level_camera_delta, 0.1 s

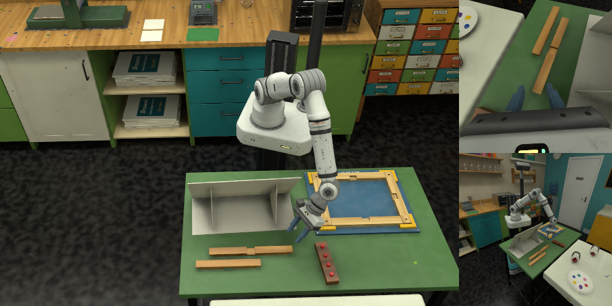R 230 1364 964, -50 82 -27, -47 1 88, 44. Base. Camera 1470, -1 70 72, 100 1 0

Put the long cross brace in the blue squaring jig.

R459504498501517500500 B501500500
